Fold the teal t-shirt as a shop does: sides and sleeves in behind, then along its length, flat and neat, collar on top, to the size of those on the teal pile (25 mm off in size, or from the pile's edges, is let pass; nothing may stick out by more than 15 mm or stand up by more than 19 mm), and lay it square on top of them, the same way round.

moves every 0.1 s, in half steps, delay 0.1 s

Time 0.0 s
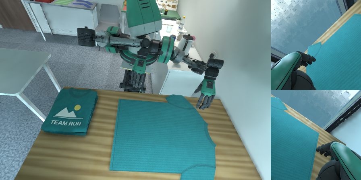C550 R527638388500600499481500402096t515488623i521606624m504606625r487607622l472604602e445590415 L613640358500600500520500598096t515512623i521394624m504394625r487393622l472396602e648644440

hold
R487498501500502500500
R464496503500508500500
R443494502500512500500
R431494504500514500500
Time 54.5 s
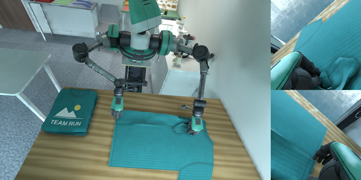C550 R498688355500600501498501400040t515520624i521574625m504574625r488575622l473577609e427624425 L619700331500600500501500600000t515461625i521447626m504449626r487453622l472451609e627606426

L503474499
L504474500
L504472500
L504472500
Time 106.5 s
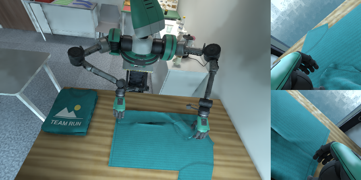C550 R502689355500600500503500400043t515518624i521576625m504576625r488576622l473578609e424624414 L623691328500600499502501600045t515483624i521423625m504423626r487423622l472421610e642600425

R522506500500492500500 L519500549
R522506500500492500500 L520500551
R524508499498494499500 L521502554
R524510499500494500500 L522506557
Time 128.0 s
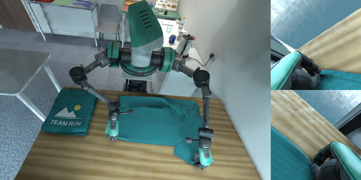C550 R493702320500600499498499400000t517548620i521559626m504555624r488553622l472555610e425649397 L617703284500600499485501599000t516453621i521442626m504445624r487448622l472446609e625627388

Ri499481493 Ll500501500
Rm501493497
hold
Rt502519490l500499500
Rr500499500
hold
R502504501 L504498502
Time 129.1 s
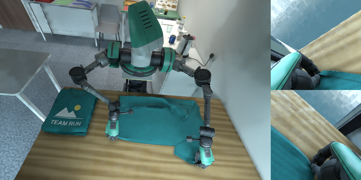C550 R493700320499600499499499400000t517547621i522558626m505555624r488550622l472552610e425648397 L617698285500600499486501599000t515453621i519442626m503445624r487449622l472447609e627625390

R500480506496500500500 L498448514496504500500
R501480507496500500500 L499446517496504500500
R501480509496500500500 L500444522496504500500
R500478511496500500500 L500442526496504500500
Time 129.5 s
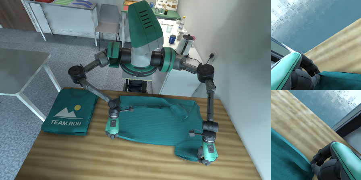C550 R493696321499600496499496400000t517547621i522558626m505555624r488550622l472552610e424647398 L617686288501600496489504599000t515453621i519442626m503445624r487449622l472447609e631619395

R499478513496500500500 L500444532496504500500
R500480515496500500500 L500446537496504498500
R501482518496500500500i498482492 L500448541496504500500
R501484518496500500500 L500452543496504500500
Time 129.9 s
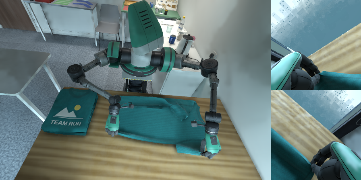C550 R493692324499600493499493400000t517547621i522558626m505555624r488550622l472552610e422646400 L617675295501600492491508599000t515453621i519442626m503445624r487449622l472447609e637614404

R501484518496500498500 L501456546497504501500
R501486520496500498500 L500460548498504499500
R499488519496500500500 L500464548497504501500i501519492
R499490517 L501470546497504501500
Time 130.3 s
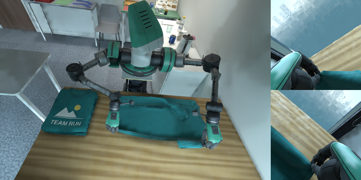C550 R493689328499599490499489401000t517547621i522558626m505555624r488550622l472552610e420645402 L617667304501599489494511599000t515453621i520442626m503445624r487449622l472447609e644613414

R501492518497500501500 L500474543497504501500t503480490
R502494516 L499478539498504499500r500501500l500501500
R501496513498500499500 L499482534498502499500i495517493m501506498
R499498508498500499500 L499490523
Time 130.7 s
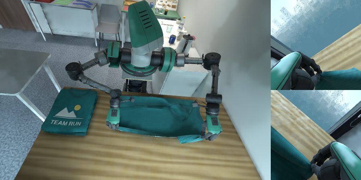C550 R494688331499599488499488401000t517547621i522558626m505555624r488550622l472552610e419645403 L617662312500599487496513599000t516452620i525444626m503446624r487450622l472448610e649615422

hold
Lt503481490i497518492
hold
Lm501507497
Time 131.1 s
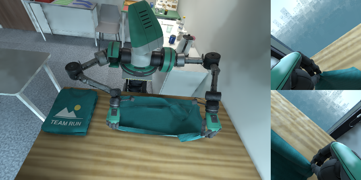C550 R493688331499599487499487401000t517547621i522558626m505555624r488550622l472552610e418645404 L617662314501599487496513599000t516452621i523444626m504446624r487450622l472448609e649615423

hold
hold
R499498497 B499500500
R500500494 B497500500
R500498489 B495500500
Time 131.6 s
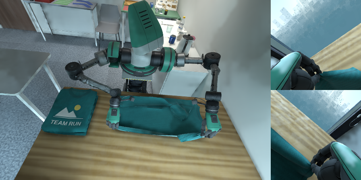C550 R493688331499599487499487401000t517547621i522558626m505555624r488550622l472552610e418645404 L617662314501599487496513599000t516452621i524444626m504446625r487450622l472448609e649615424

R501498487 L501498503 B493500500
R498498484 B491500500
R498500480 B489500500
R499500476 B487500500
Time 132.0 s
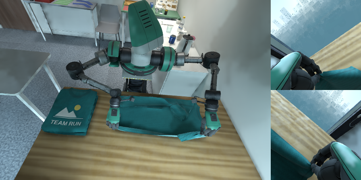C550 R493688331499599488499488401000t517547621i522558626m505555624r488550622l472552610e420645406 L618662317501599487496513599000t516452621i524444626m504446625r487450622l472448609e649615427

R500500474 B486500500
R499498471 B485500500
R499498471 B484500500
R500500470 B483500500
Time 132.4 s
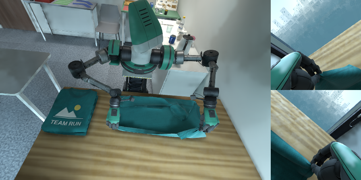C550 R493688331499599488499488401000t517547621i522558626m505555624r488550622l472552610e422645410 L618662323501599487496513599000t516452621i524444626m504446625r487450622l472448609e650615433

R498500467 B483500500
R498498467 B483500500
R498498467 B483500501
R498500469 B484500501
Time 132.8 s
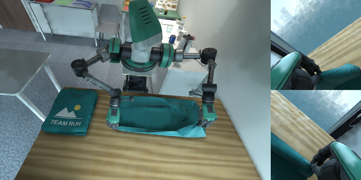C550 R494688331499599488499488401000t517547621i522558626m505555624r488550622l472552610e425645414 L618662330501599487496513599000t516452621i524444626m504446625r487450622l472448609e650615440

R499500471 B485500500
R500500474 B486500500
R500500474 B487500500
R498498478497500501500 B488500500
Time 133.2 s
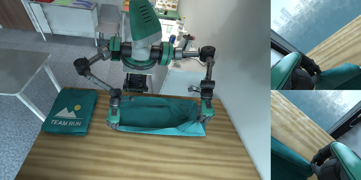C550 R494688332500599488499488401000t517547621i522558626m505555624r488550622l472552610e428645417 L618662336501599487496513599000t516452621i524444626m504446625r487450622l472448609e650615446

R497498481 B490500500
R500500485 B492500500
R500500489 B494500500
R501500492
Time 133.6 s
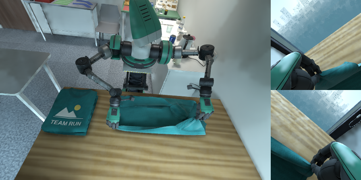C550 R494688332499599487499487401000t517547621i522558626m505555624r488550622l472552610e430645420 L618661340501599487496513599000t516452621i524444626m504446625r487450622l472448609e650615450

hold
hold
hold
hold
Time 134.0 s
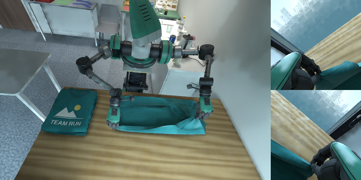C550 R494688331499599487499487401000t517547621i522558626m505555624r488550622l472552610e430645420 L618662340501599487496513599000t516452621i524444626m504446625r487450622l472448609e650615450

hold
hold
hold
hold
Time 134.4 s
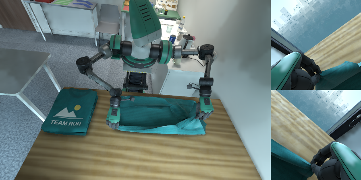C550 R494688332499599487499487401000t517547621i522558626m505555624r488550622l472552610e430645420 L618662341501599487496513599000t516452621i524444626m504446625r487450622l472448609e650615450

hold
hold
hold
R500498504498500499500 L500502511
R499496508 L499506519498502499500
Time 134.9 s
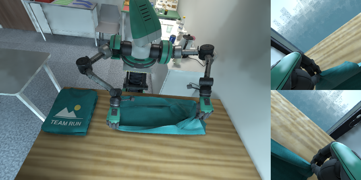C550 R494688332499599486499486401000t517547621i522558626m505555624r488550622l472552610e430645420 L618662341501599487496513599000t516452621i524444626m504446625r487450622l472448609e650616450

R500494511496500500500 L499508528496504500500
R499494513494500500500 L499508530
R501496513494500500500 L500510532496502500500
R500498515494500500500 L499514534496504500500
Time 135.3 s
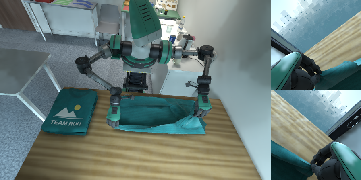C550 R494687334500598483499483402000t517547621i522557626m505555624r488550622l472552610e428646422 L618664347500599484498516599000t516452621i524444626m504446625r487450622l472448609e654621456

R499498517494500500500 L500516537496504500500
R499498517494500500500 L499516539496504500500
R499498517494502500500 L499520540496504500500
R499500517494502500500 L499522540496504500500
